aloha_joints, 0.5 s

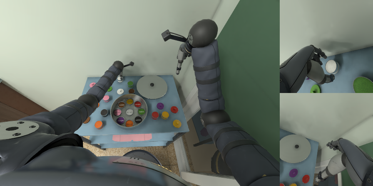R joints 52 1 -29 103 8 -115 32, 574 -54 372, 0 0 -100, 100 0 0, 96, tips 15 -12 123, 21 106 124, 4 106 125, -13 107 122, -28 104 102. L joints 39 18 -21 55 -2 -64 53, 681 354 64, 0 0 -100, -77 -64 0, 38, tips 15 -11 125, 15 -83 125, 6 -44 75, -10 -40 66, -21 -39 59. Torso joints 839. Base. Camera 120 19 719, 55 15 -82, 27 -96 0
[0.676, 0.317, -0.374, 0.955, -0.030, -1.116, 0.922, 0.39, 0.015, -0.011, 0.125, 0.015, -0.083, 0.125, 0.006, -0.044, 0.075, -0.010, -0.040, 0.066, -0.021, -0.039, 0.059, 0.901, 0.010, -0.508, 1.792, 0.145, -2.008, 0.554, 1.00, 0.015, -0.012, 0.123, 0.021, 0.106, 0.124, 0.004, 0.106, 0.125, -0.013, 0.107, 0.122, -0.028, 0.104, 0.102, 0.839, 0.000, 0.000, 0.000]

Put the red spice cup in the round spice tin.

[0.661, 0.362, -0.391, 0.964, 0.131, -0.990, 0.661, 0.39, 0.015, -0.011, 0.125, 0.016, -0.084, 0.125, 0.006, -0.044, 0.075, -0.010, -0.041, 0.066, -0.021, -0.039, 0.059, 0.901, 0.010, -0.508, 1.792, 0.145, -2.008, 0.554, 1.00, 0.015, -0.012, 0.123, 0.021, 0.106, 0.124, 0.004, 0.106, 0.125, -0.013, 0.107, 0.122, -0.028, 0.104, 0.102, 0.839, 0.000, 0.000, 0.000]
